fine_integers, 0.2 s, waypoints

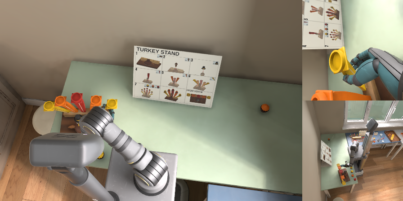R 391 265 104, 97 22 -7, 8 -63 -77, 23, tips 12 21 104, 17 57 106, 3 56 105. Base. Camera -199 -60 1474, 43 8 -90, 13 -99 -2
39146,26464,10423,-17889,6169,-14954,2273,1234,2116,10432,1736,5678,10554,284,5621,10538,0,0,0

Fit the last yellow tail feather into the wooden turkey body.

39202,26440,9667,-17897,6176,-14953,769,1302,3702,9955,1680,4599,10268,316,5067,10353,-7,9,-5
